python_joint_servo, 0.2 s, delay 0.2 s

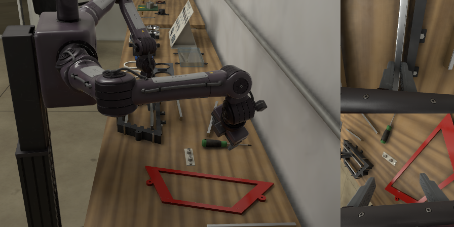R joints 119 75 -117 81 -79 48 80, 487 -379 253, 10 67 -73, 38 -71 -60, 80. L joints -55 135 26 128 -43 -8 59, 376 234 59, 12 -1 -99, 98 -17 12, 11. Torso joints 779. Base. Camera 95 -1364 845, 20 87 -45, 98 -21 2
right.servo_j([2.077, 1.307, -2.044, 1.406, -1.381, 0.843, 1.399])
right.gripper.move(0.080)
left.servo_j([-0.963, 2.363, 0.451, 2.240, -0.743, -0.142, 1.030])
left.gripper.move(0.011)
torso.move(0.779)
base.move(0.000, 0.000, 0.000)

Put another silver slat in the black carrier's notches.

right.servo_j([2.078, 1.308, -2.044, 1.407, -1.381, 0.842, 1.401])
left.servo_j([-0.992, 2.409, 0.476, 2.171, -0.770, -0.020, 1.031])
left.gripper.move(0.000)
